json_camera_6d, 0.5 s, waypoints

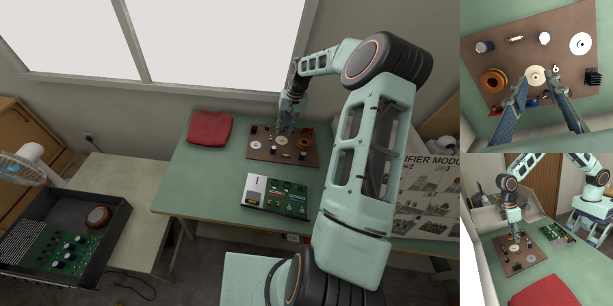R 238 -101 857, 0 64 77, -99 -12 9, 35. Base. Camera 697, 0 -63 -78
{"arm": {"position": [0.238, -0.101, 0.857], "rotation": [-0.154, 0.761, -0.630, -0.988, -0.122, 0.095], "gripper": 0.035}, "base": [0.000, 0.000, 0.000]}

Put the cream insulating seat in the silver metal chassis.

{"arm": {"position": [0.245, -0.090, 0.894], "rotation": [-0.161, 0.770, -0.618, -0.987, -0.126, 0.101], "gripper": 0.035}, "base": [0.000, 0.000, 0.000]}
